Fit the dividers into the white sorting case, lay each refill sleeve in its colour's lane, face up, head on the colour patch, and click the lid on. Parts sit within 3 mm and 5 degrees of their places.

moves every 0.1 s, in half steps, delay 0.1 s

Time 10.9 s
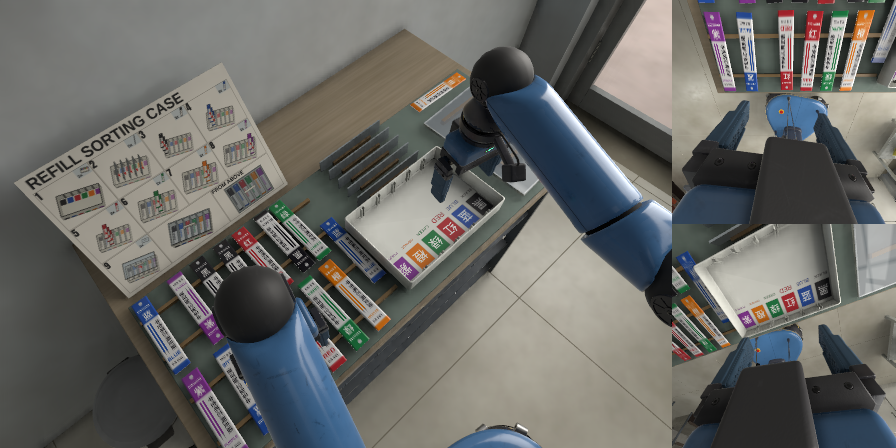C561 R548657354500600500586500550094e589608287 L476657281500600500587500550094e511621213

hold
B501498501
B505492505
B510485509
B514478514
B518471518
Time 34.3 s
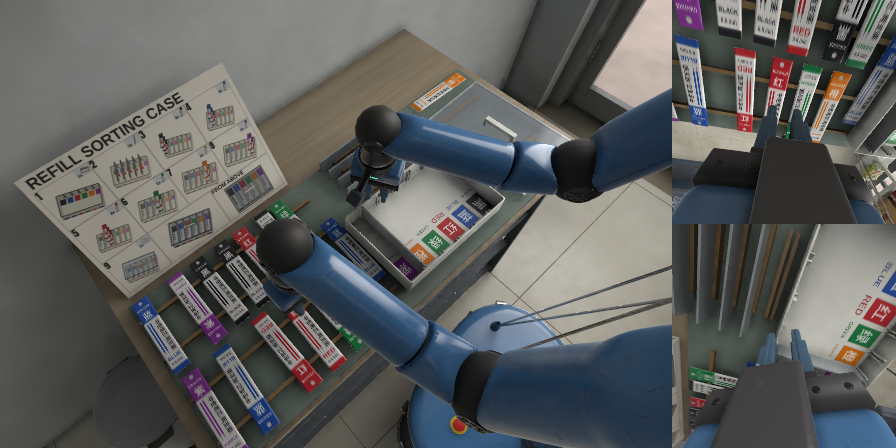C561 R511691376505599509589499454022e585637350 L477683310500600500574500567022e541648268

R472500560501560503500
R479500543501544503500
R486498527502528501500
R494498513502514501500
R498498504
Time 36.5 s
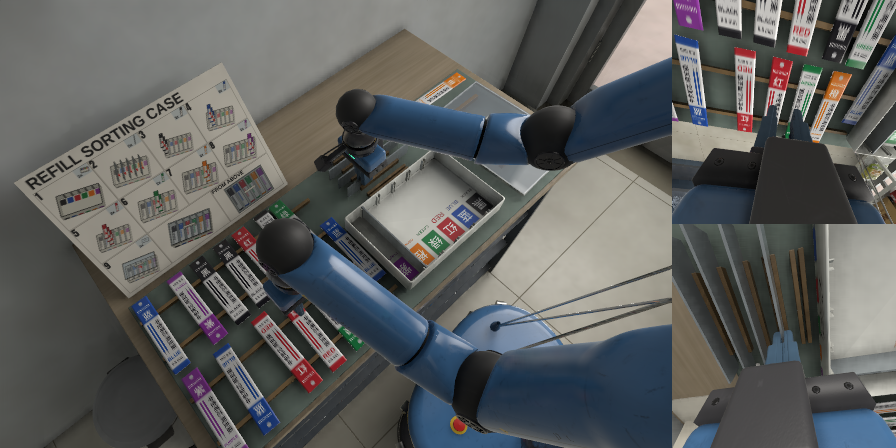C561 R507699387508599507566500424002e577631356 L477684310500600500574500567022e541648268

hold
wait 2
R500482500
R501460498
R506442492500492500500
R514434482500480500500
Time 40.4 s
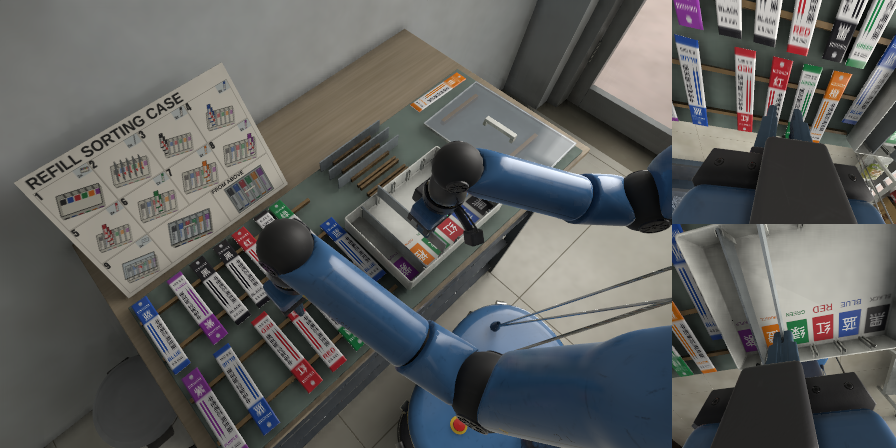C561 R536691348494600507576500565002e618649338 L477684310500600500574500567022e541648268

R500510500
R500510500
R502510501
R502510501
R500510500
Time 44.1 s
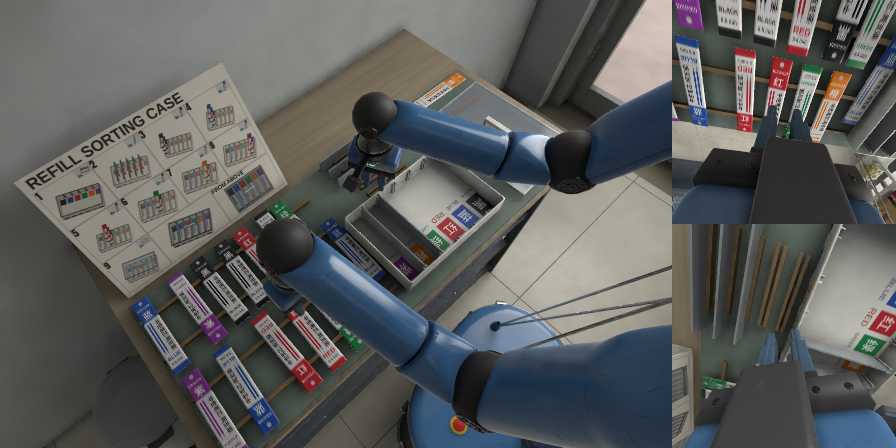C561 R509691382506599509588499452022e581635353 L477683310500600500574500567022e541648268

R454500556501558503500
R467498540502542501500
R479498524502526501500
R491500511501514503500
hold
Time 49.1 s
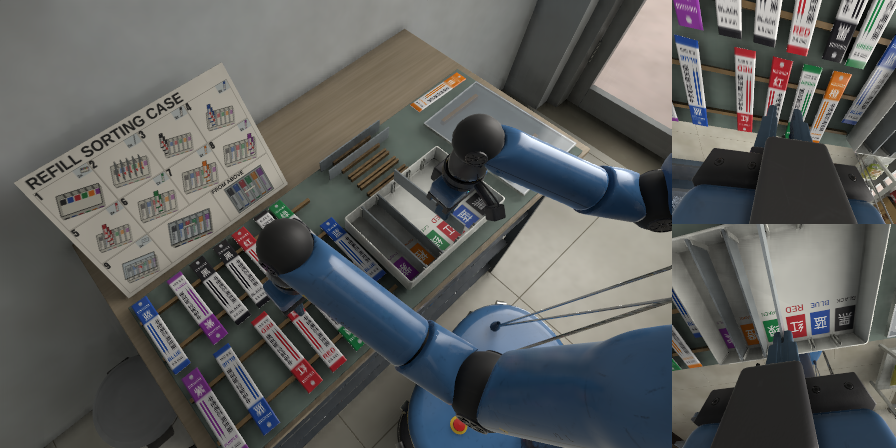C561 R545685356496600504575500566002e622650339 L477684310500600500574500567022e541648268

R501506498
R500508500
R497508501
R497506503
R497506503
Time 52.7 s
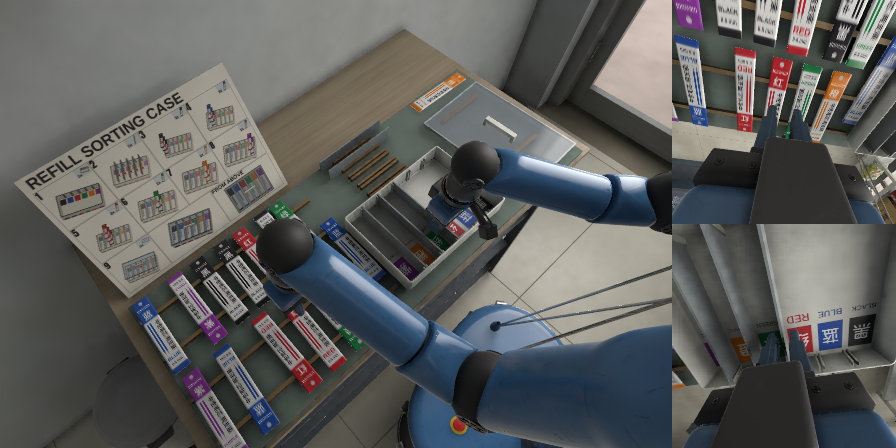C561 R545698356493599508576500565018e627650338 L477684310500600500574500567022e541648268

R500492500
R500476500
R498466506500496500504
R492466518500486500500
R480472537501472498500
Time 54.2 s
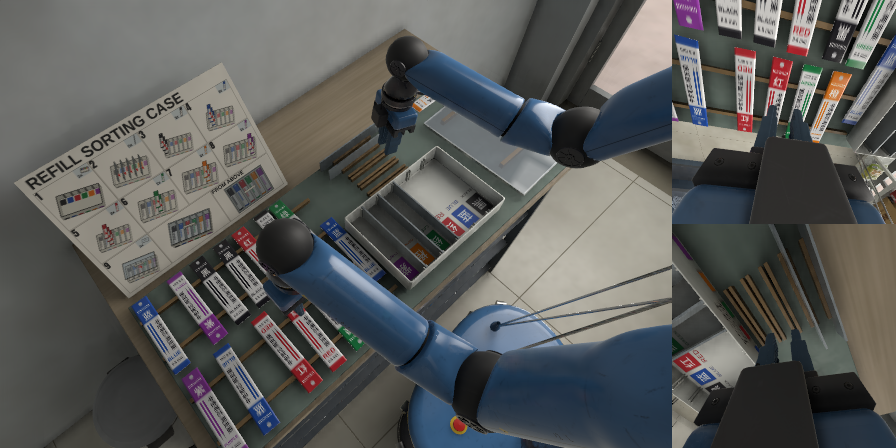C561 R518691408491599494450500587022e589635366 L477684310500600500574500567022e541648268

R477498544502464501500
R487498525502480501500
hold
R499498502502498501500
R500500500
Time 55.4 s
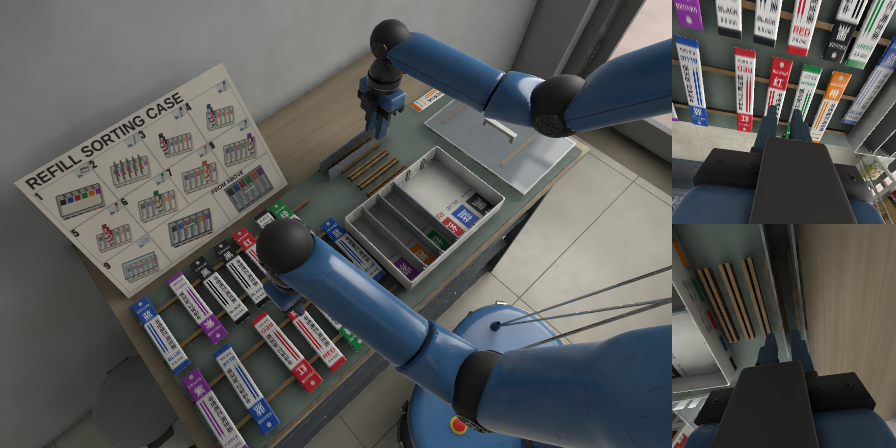C561 R513693414492599493435500576022e582629371 L477683310500600500574500567022e541648268

R496532498500500500500
R500520500
hold
hold
R500498500500500500478
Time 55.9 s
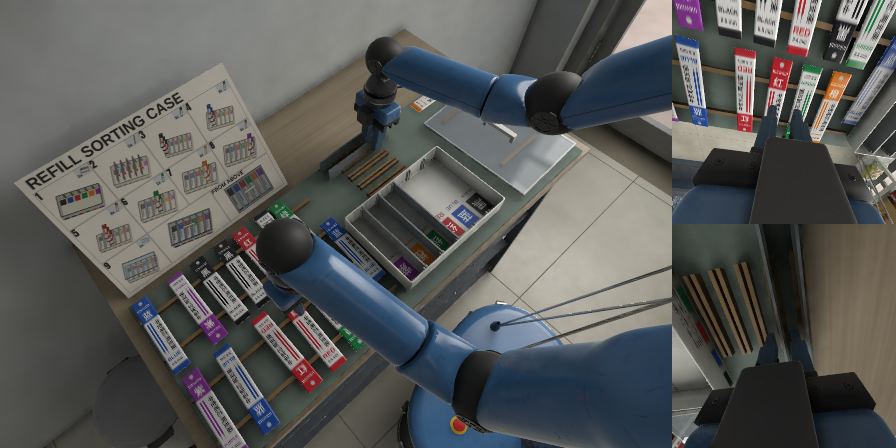C561 R512699413492599493435500576022e582628372 L477684310500600500574500567022e541648268

hold
hold
hold
hold
hold
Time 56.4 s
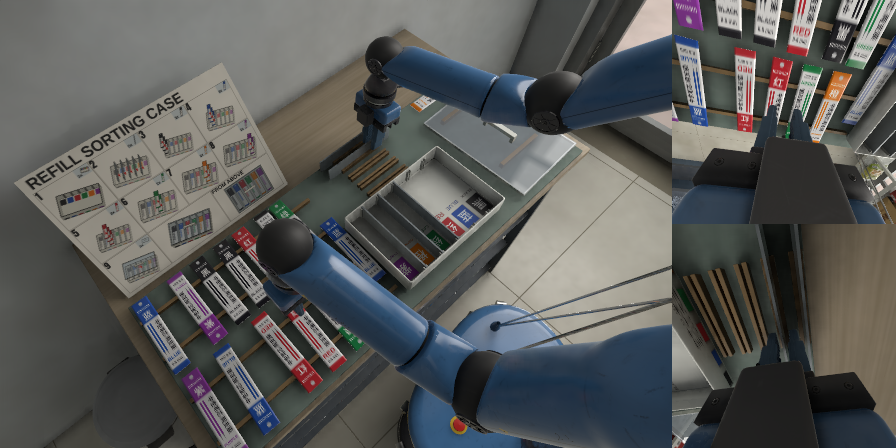C561 R512699413492599493435500576003e581628372 L477684310500600500574500567022e541648268

hold
hold
R500480500
R501458498500502500500
R508440491500510500500
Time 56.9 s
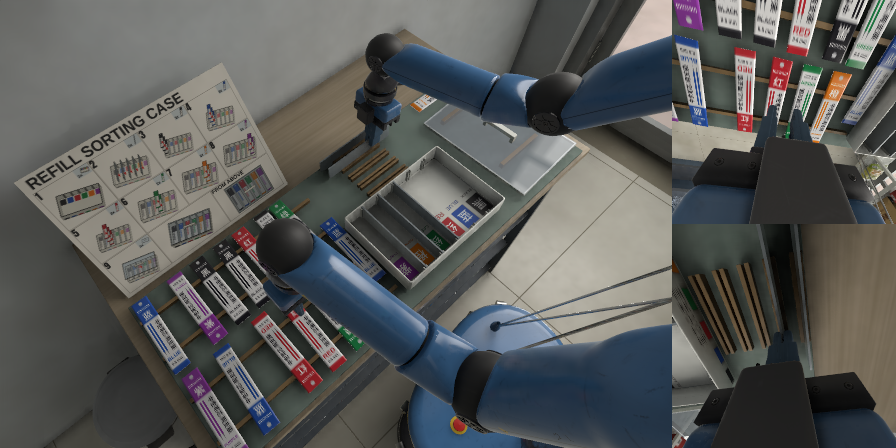C561 R512695413492599493435500576002e582629371 L477684310500600500574500567022e541648268

R520434478500520500500
R536454457501538498500
R551480437499556497500
R566496422499570497500
R575500412499578497500
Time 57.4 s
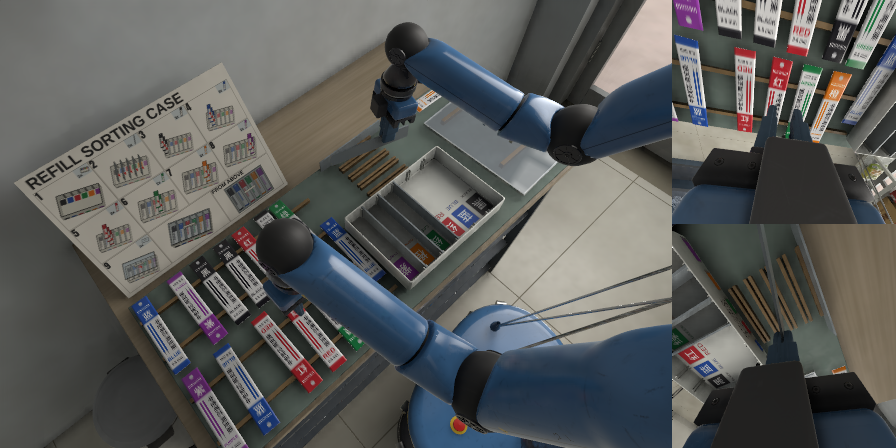C561 R523684400491600498472499596002e595641359 L477684310500600500574500567022e541648268

R579502408499582497500
R580504406498584495500
R579504408498584495500
R576504411497582497500
R567504420496572498500
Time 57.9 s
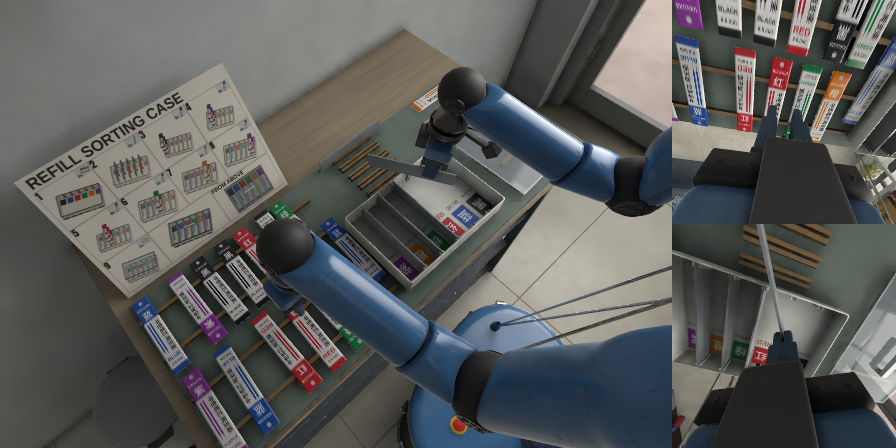C561 R544685375494600504548500588002e618649343 L477684310500600500574500567022e541648268

R556504435498560499500
R539502454499542497500
R523502471499526497500
R510502487498512499500
R503500497
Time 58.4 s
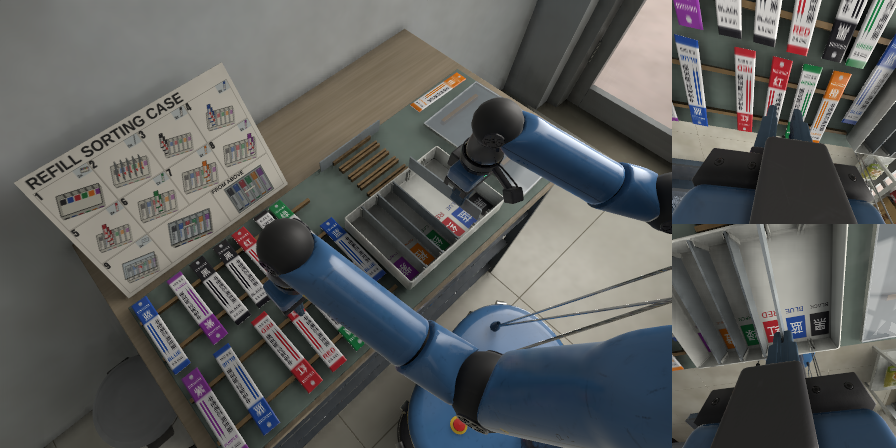C561 R554685364496600505576500565002e629650338 L477684310500600500574500567022e541648268

hold
R500500500500500500500
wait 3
R500502500
R498506499
R497508501
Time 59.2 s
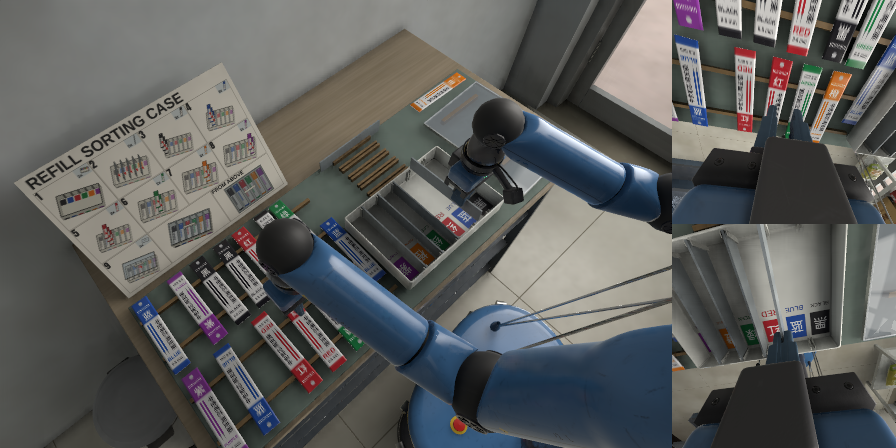C561 R554686364496600504576500565002e629650338 L477684310500600500574500567022e541648268

R499508502
R499508502
R497506503
R497504503
R500506500502500501500
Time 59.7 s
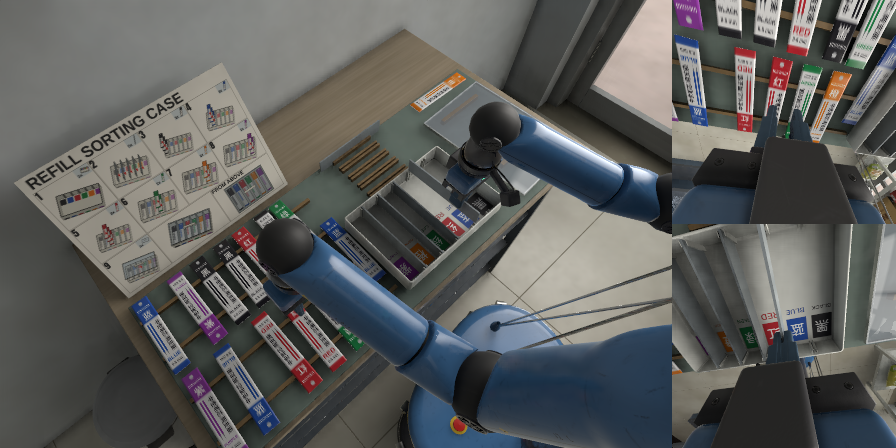C561 R553688364496600504576500565002e628650338 L477684310500600500574500567022e541648268

R500510500503500503500
R500510500503500503500
R502510501505500504500
R503510499
R501510498502500501500
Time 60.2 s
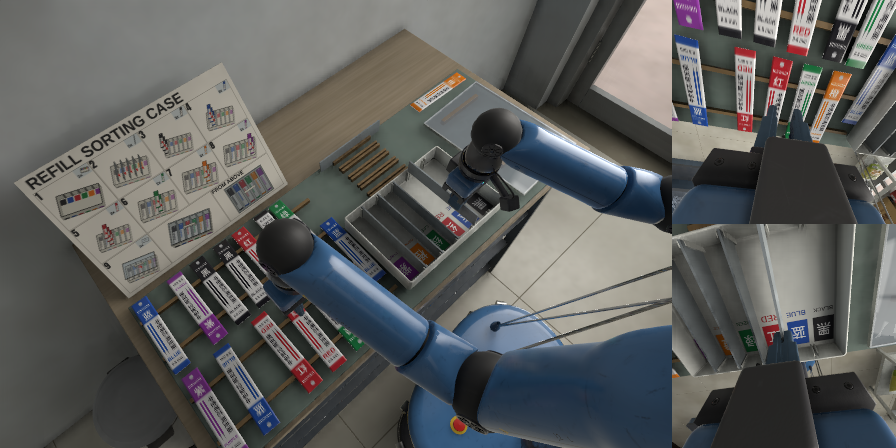C561 R553691364493600507576500565002e632650337 L477684310500600500574500567022e541648268

R500512500
R500512500
R500510500
R500508500
R500510500
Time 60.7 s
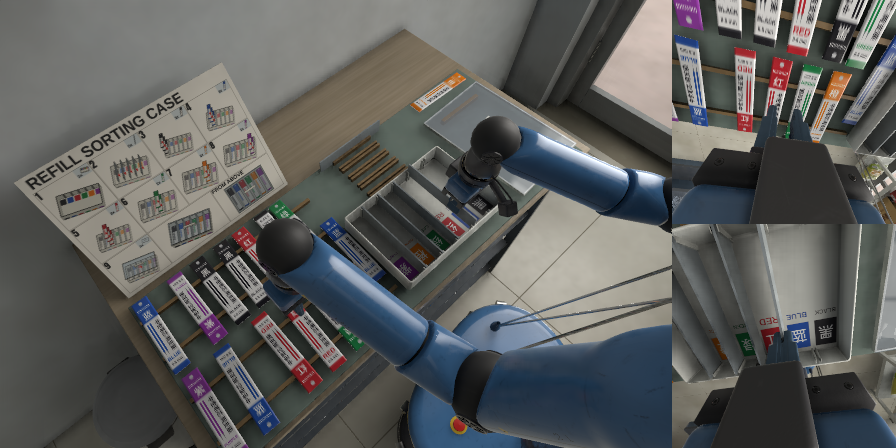C561 R553694364494599508576500565002e632650337 L477684310500600500574500567022e541648268

R500510500
R502510501
R502510501
R500510500
R500510500
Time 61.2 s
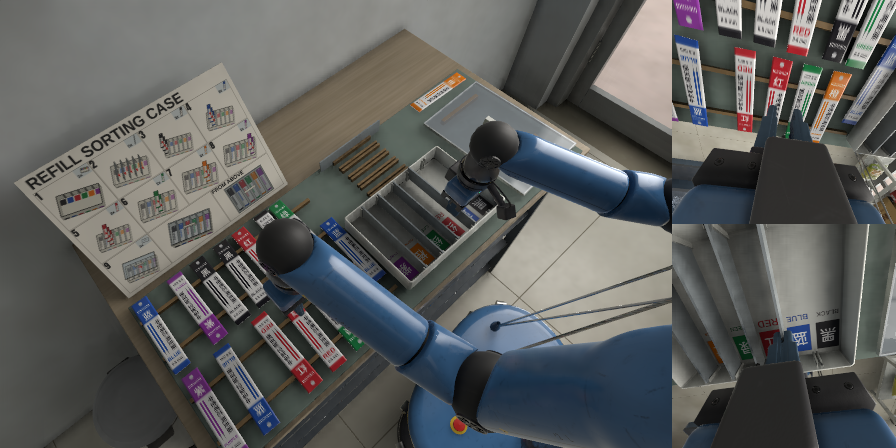C561 R553697364494599508576500565002e633650337 L477684310500600500574500567022e541648268

R501510498
R501510498
hold
hold
R500500500
hold
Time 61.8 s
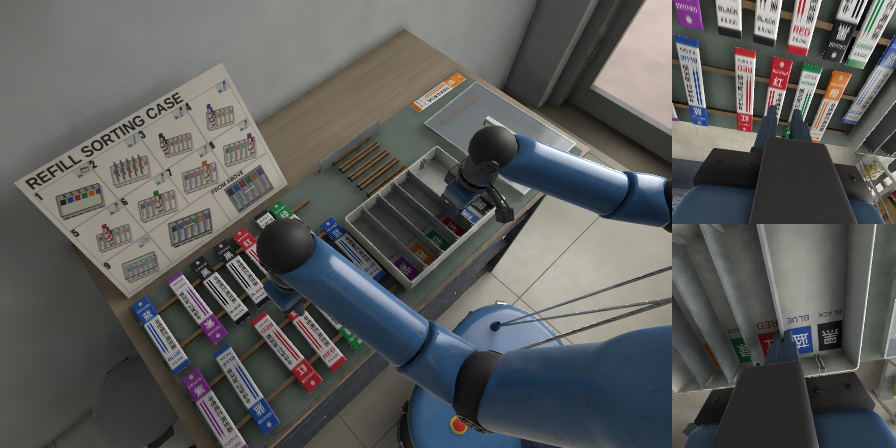C561 R553698364494599508576500565002e633650337 L477684310500600500574500567022e541648268

hold
hold
R500500500500500500516
hold
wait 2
R500498500
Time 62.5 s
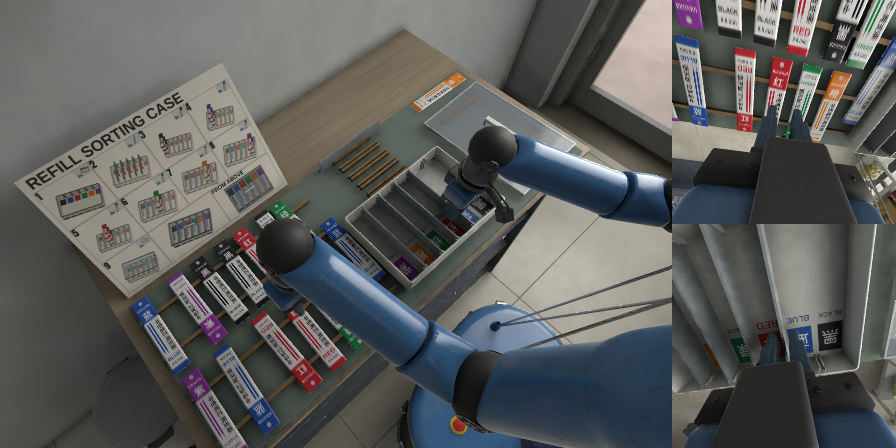C561 R553698364494599508576500565018e633650337 L477684310500600500574500567022e541648268

R500482500
R499464502500500500504
R489462515500490500500
R476470531500476500500
R458484552500458500500
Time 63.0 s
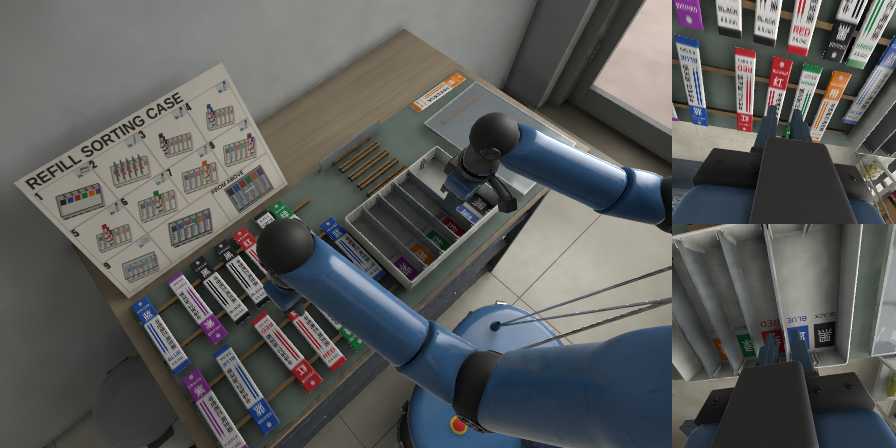C561 R551691367492599507570500572022e629650338 L477683310500600500574500567022e541648268

R442496573500442500500
R430500587500430500500
R425500594500424500500
R421500597502422501500
R421500597502422501500
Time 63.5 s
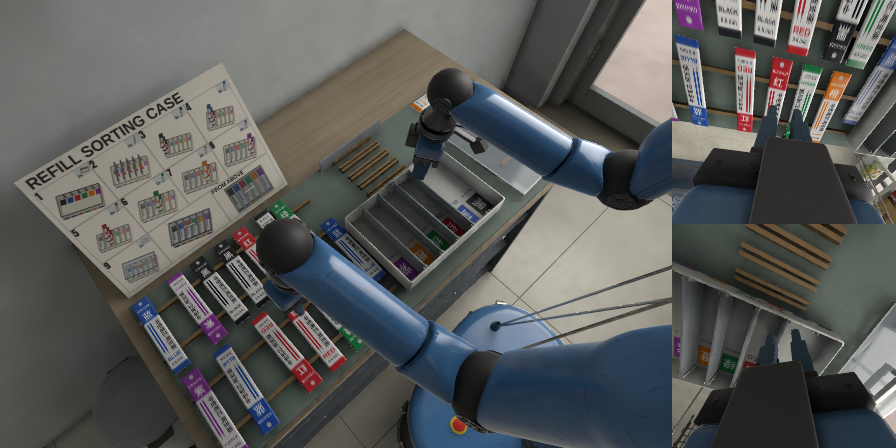C561 R532691391490599501511501599022e606646351 L477684310500600500574500567022e541648268

R423500598502422501500
R424498596502422501500
R432498586502428501500
R440498574502438501500
R457500554502456501500
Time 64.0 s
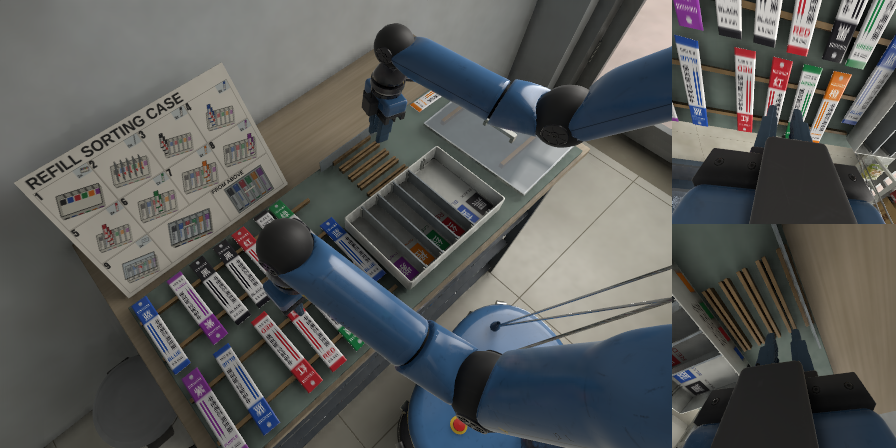C561 R512691416492599494445501583022e582628373 L477684310500600500574500567022e541648268

R473498532502472501500
R487498514
R497498503501496503500
hold
R500500500500500500500
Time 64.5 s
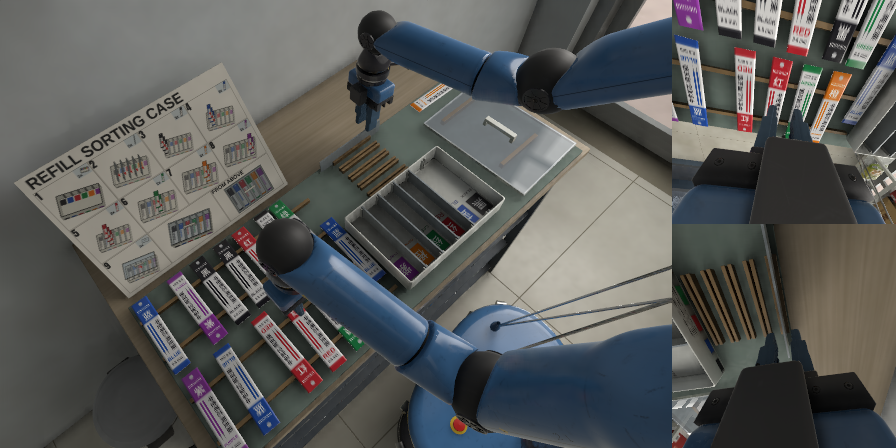C561 R509691420492599493434500575022e577622377 L477684310500600500574500567022e541648268

R500500500
R500500500
hold
hold
hold
R495516496
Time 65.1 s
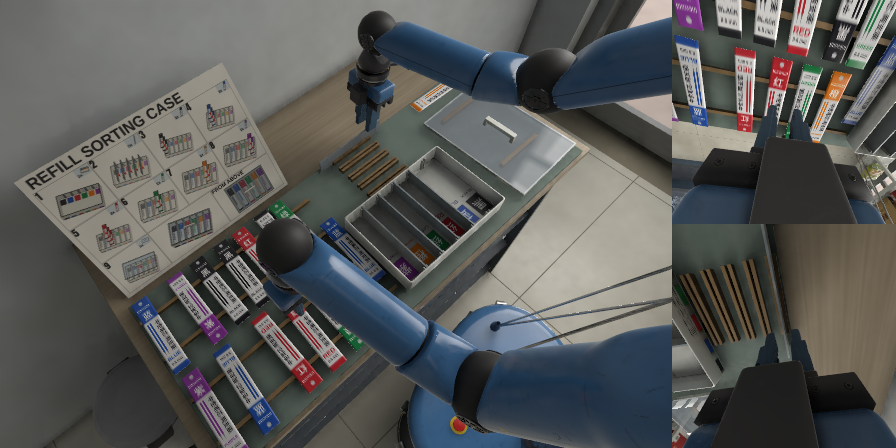C561 R509691420492599493434500575022e577622377 L477684310500600500574500567022e541648268

R489534491
R492536494
R496530498
R500518500
hold
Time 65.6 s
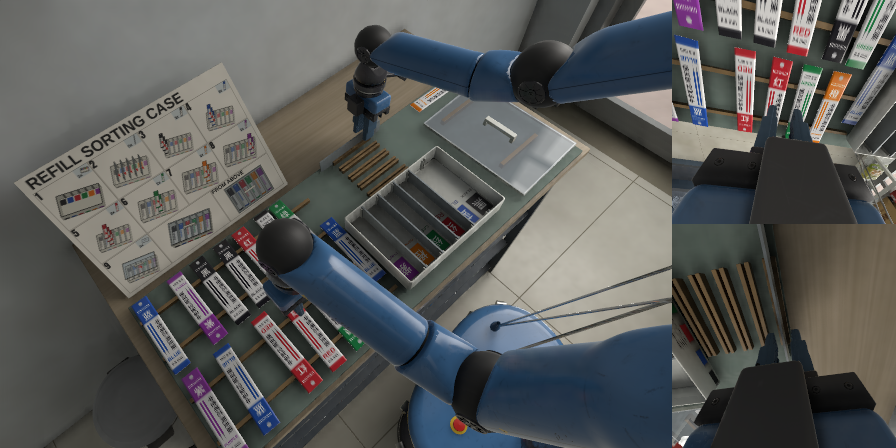C561 R507699419492599493434500575022e574618378 L477684310500600500574500567022e541648268

R500498500
R501498498500500500478
hold
R500500500
hold
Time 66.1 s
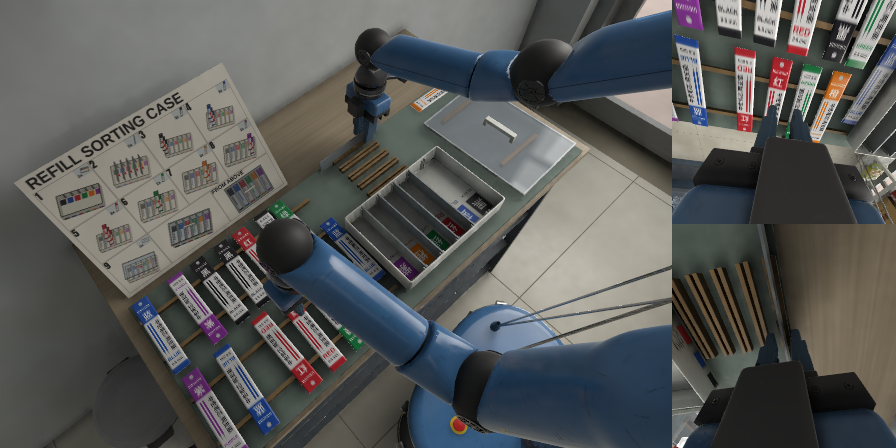C561 R507699419492599493434500575017e574618378 L477684310500600500574500567022e541648268

hold
hold
hold
hold
R500478500
R501454498500502500500
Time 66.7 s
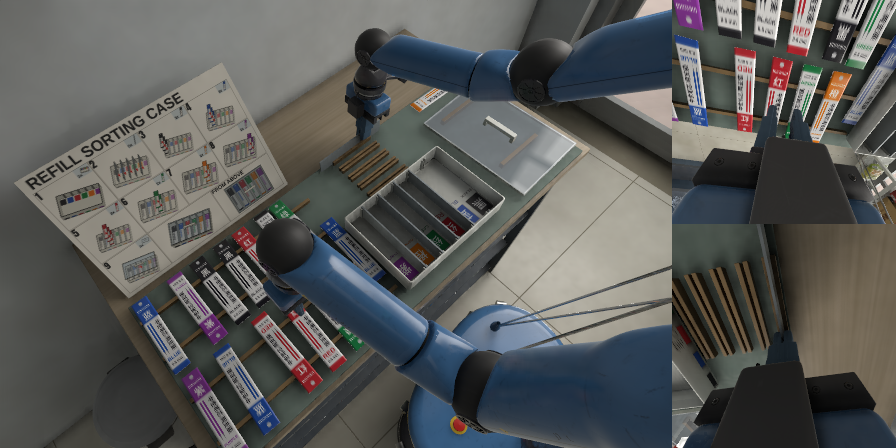C561 R507697419492599493434500575002e575619378 L477684310500600500574500567022e541648268

R514438488500512500500
R529434473500524500500
R552456455501540498500
R573484438499556497500
R587500424499568497500
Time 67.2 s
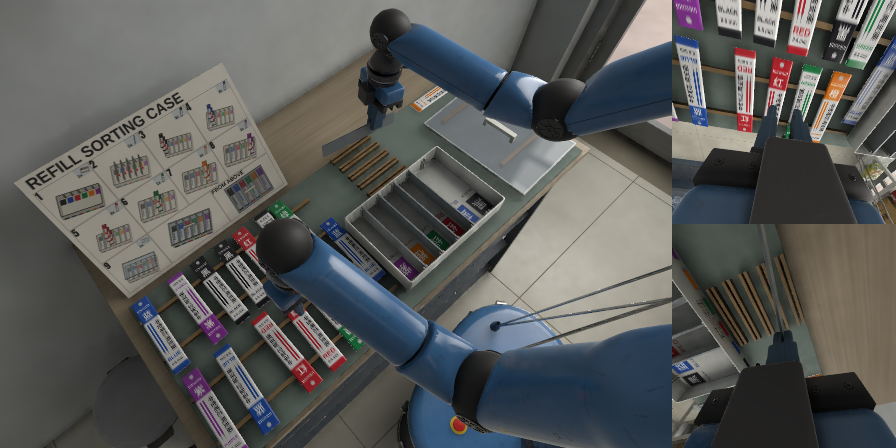C561 R517684410491599497460499592002e588635367 L477684310500600500574500567022e541648268

R594502418500576496500
R597502416498580495500
R600504415497580497500
R599504416497580497500
R597504416497578497500
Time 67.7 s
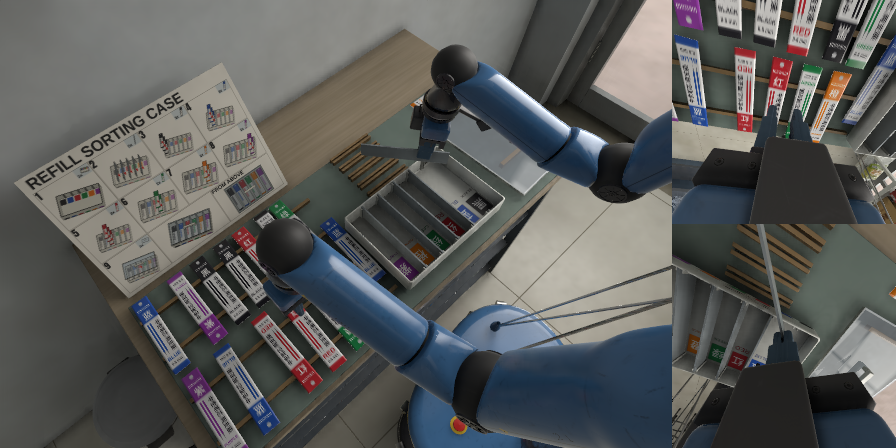C561 R544685387493600503533500595002e614648347 L477684310500600500574500567022e541648268

R590504423499572497500
R579502432499562497500
R556502450496546498500
R535502469496530498500
R517502486498514499500
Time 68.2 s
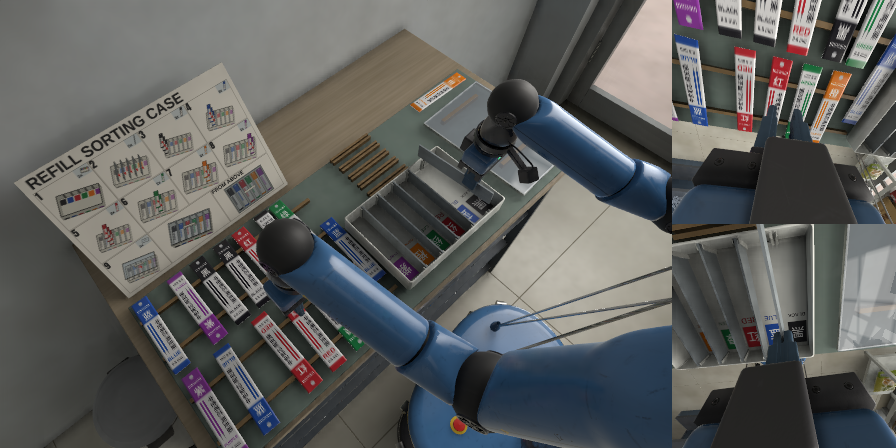C561 R562685372496600504575500567002e633650336 L477683310500600500574500567022e541648268

hold
hold
hold
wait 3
R500502500
R500506500
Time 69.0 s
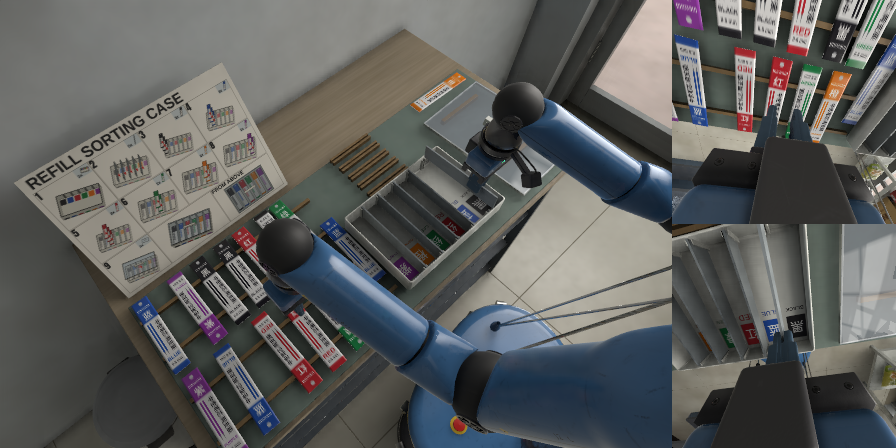C561 R563685371496600504576500566002e634650336 L477684310500600500574500567022e541648268

R500508500
R500508500
R499508502
R498506504
R497504503
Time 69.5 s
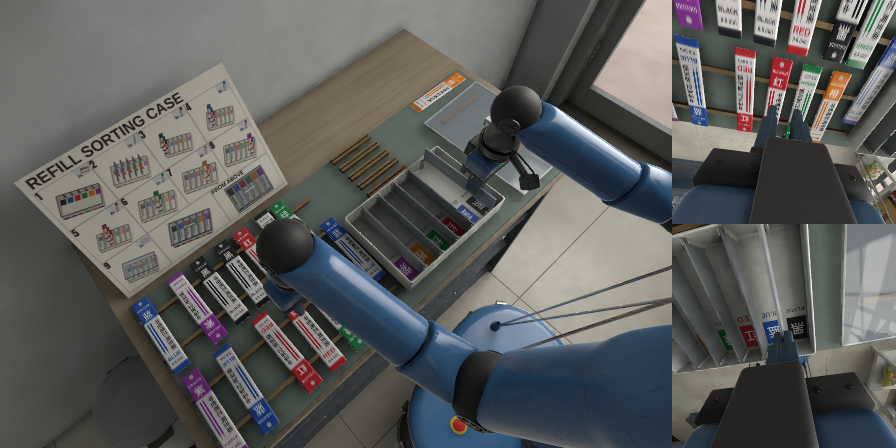C561 R562688372496600504576500566002e634650336 L477684310500600500574500567022e541648268

R497506501502502501500
R500508500504502502500
R503510499505500504500
R503510499
R501510498504500502500
